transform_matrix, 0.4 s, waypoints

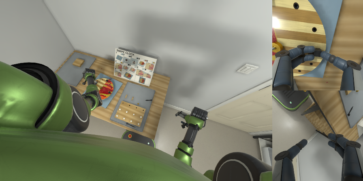R 385 -252 978, 24 35 -91, 52 74 42, 56, tips 0 -37 145, 12 36 147, -12 36 147. L 461 633 904, 0 -1 -100, 12 99 -1, 13, tips 0 15 129, 12 -15 130, -12 -15 130. Base. Camera 93 23 1828, 43 16 -89, 34 -94 0
right matrix: -0.820 0.519 0.241 0.385 0.572 0.742 0.349 -0.252 0.002 0.424 -0.906 0.978; gripper: 0.056; thumb: 0.000 -0.037 0.145; index: 0.012 0.036 0.147; middle: -0.012 0.036 0.147
left matrix: -0.993 0.121 -0.004 0.461 0.121 0.993 -0.010 0.633 0.003 -0.010 -1.000 0.904; gripper: 0.013; thumb: 0.000 0.015 0.129; index: 0.012 -0.015 0.130; middle: -0.012 -0.015 0.130
base: 0.000 0.000 0.000

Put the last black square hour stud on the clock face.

right matrix: -0.820 0.519 0.241 0.385 0.572 0.742 0.350 -0.252 0.003 0.425 -0.905 0.978
left matrix: -0.993 0.120 -0.003 0.462 0.120 0.993 -0.009 0.633 0.002 -0.010 -1.000 0.899; gripper: 0.000; thumb: 0.000 0.011 0.127; index: 0.012 -0.012 0.129; middle: -0.012 -0.011 0.129
